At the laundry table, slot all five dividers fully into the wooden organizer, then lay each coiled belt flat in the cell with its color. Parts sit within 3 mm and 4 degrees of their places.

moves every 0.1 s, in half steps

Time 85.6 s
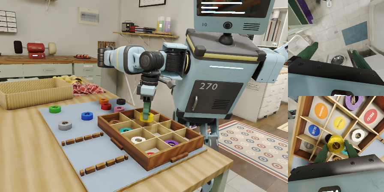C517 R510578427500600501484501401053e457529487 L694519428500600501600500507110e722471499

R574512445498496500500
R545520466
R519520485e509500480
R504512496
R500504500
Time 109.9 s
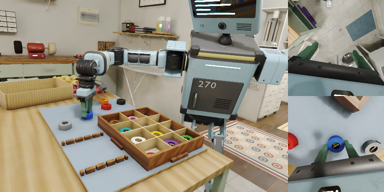C517 R439593462500600500486500401053e461531535 L676519416500600501598500482110e720471478

R500458500
R508444500
R522432497
R550440494
R585464486
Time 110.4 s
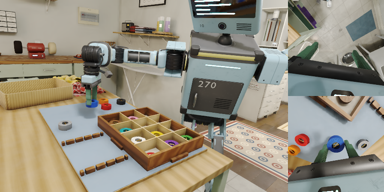C517 R447578461499600500485500401053e461529536 L676519416501600500598500482110e720471478

R611484481
R621494481
R623500481
R623502481
R621500481
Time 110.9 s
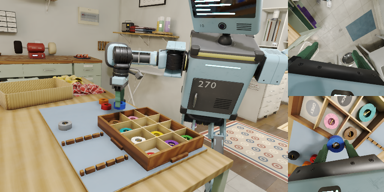C517 R480577455500600500486500401053e461531530 L676519416501600501598500482110e720471478

R621500481e503508442
R623502479e507504430
R623500479
R615502481
R603506483500500500500
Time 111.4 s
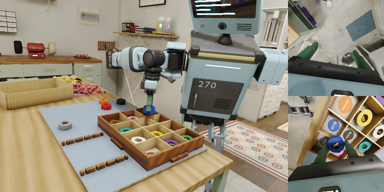C517 R513578450500600500486500401053e463533510 L676519416501600501598500482110e720471478

R578514489
R546520492
R520518495
R506512500
R500506500
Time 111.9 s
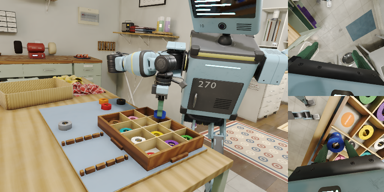C517 R523582448500600500486500401053e467537500 L676519416501600500598500482110e720471478

hold
hold
R498510500
R498524502
R500542500
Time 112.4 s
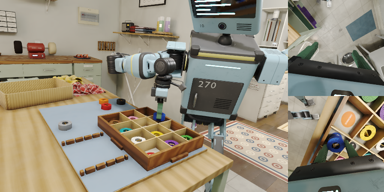C517 R522585449500600500486500401053e467538501 L676519416500600500598500482110e720471478

R500552500
R500544500
R500530500
R500514500
R500504500
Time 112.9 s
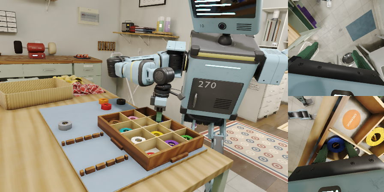C517 R522594449500600500486500401053e467541502 L676519416500600500598500482110e720472478

hold
hold
R500500500500500500510
R500500500500500500505
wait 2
R500494500
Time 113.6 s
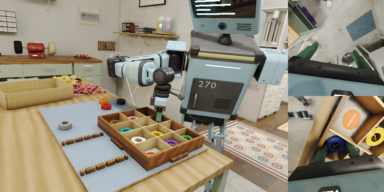C517 R522594449500600500486500401058e467541502 L676519416500600500598500482110e720471478

R500482500
R500464500e498480498
R500448500
R488442511
R465446528500502500500
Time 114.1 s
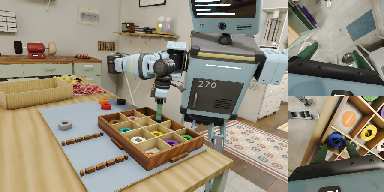C517 R522585449500600500486500401058e466537502 L676519416500600500598500482110e720471478

R438462547500504500500
R417482562500506500500
R403496572502506500500
R401500574502506500500
R401502572500506500500
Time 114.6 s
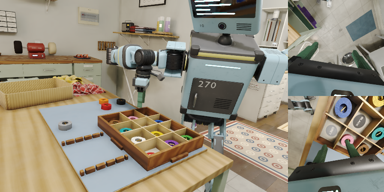C517 R499578466500600500481500402058e461530532 L676519416500600501598500482110e720471478

R401502572500506500500
R403500572e521476615
R403500572500504500500
R401502572500506500500
R401504572502506500500
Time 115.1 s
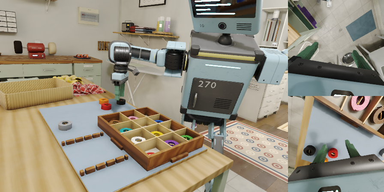C517 R471578486500600500476500403058e467523563 L676519416500600500598500482110e720471478

R415516564500506502500e529490557
R434540549500504502500e520498537
R455550530
R479542513
R496528502
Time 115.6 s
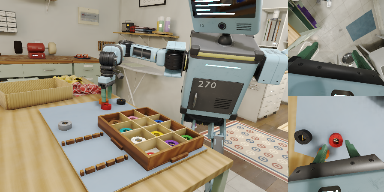C517 R455587498500600500473500404058e472521572 L676519416500600500598500482110e720471478

R500516500500502500500
hold
hold
hold
R500512498500500500508
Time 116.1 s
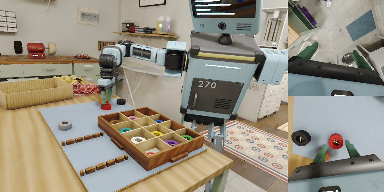C517 R455590498500600500473500404058e471521572 L676519416500600500598500482110e720471478

R500522498
R500526500
R500524500
R500514500
hold
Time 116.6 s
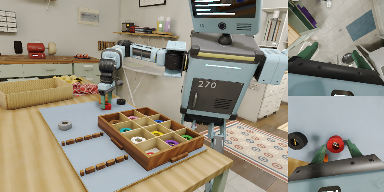C517 R455595498500600500473500404066e471521571 L676519416500600500598500482110e720471478

hold
R500500500500500502460
R500500500500500500460
R500500500500500500460
R500500498500500500490
R500498500500500500490
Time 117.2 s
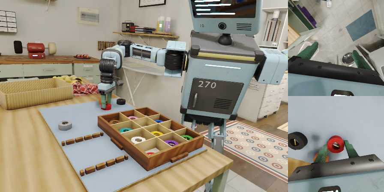C517 R455595498499600501473500404053e471521570 L676519416500600500598500482110e720471478

R500490500500500500490
R500478500
R500464500
R502450498e504502510
R509438484e496508494
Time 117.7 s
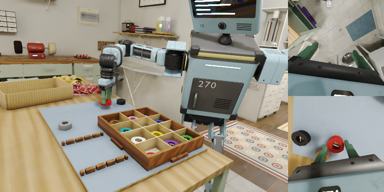C517 R455588497499600500473500404053e471521572 L676519416500600501598500482110e720471478

R520436463e485510473
R537456430
R552480400
R561494385
R563498383
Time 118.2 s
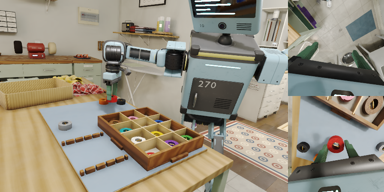C517 R467578476499600501473501404053e463525553 L676519416501600501598500482110e720471478

R561498383
R561498383
R561500385
R563500383e514520367
R563498383
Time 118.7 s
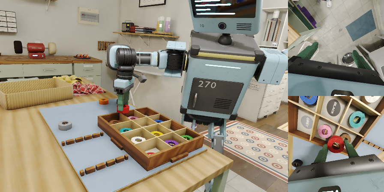C517 R484578444500600501472501404053e462533517 L676519416501600500598499482110e720471478

R563496385
R563500385
R561500383
R563498383498498500500
R563498385
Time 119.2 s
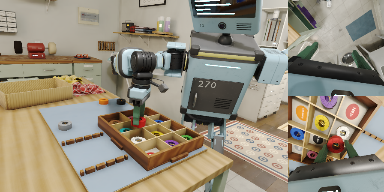C517 R501578412500600501473501404053e476536483 L676519416501600500598499482110e720471478

R557502391
R550508406
R533516436
R516520465
R501518488
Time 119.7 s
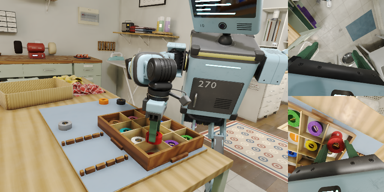C517 R513581391500600500473500404053e494535465 L676519416501600501598500482110e720471478

R498510498
hold
R500500500
hold
hold
R500512500
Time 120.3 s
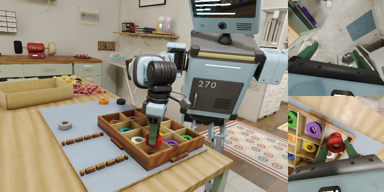C517 R512582391500600500473500404053e494536465 L676519416500600500598500482110e720471478

R500526502
R500542500
R498552500
R500546500
R500530500
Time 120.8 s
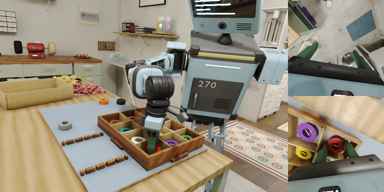C517 R512594391500600500473500404053e494541465 L676519416500600501598500482110e720471478

R500514500
R500504500
hold
hold
R500500500500500500510
R500500500500500500509
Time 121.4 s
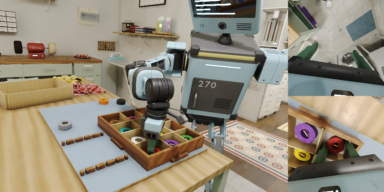C517 R512595391500600500473500404055e494541466 L676519416500600500598500482110e720471478

hold
hold
R500494500
R500482500
R500464500
R500448500
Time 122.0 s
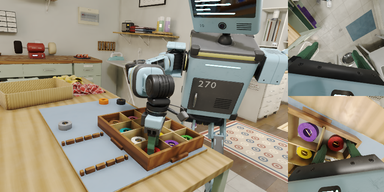C517 R512591391500600500473500404062e494540465 L676519416500600501598500482110e720471478

R484440509
R459446522
R429462535
R404484548
R390496553
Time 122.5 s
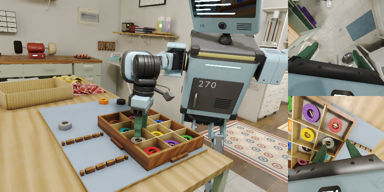C517 R498579398500600500473500404062e485535473 L676519416500600501598500482110e720471478

R388500555
R390500555
R388502555
R388502555
R388502555
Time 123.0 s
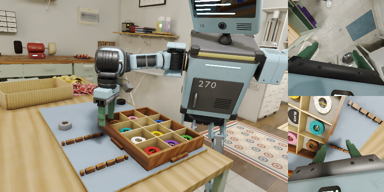C517 R467579413500600500473500404062e472534489 L676519416500600501598500482110e720471478

R388500555
R388500555
R388500555
R390502555
R402516548
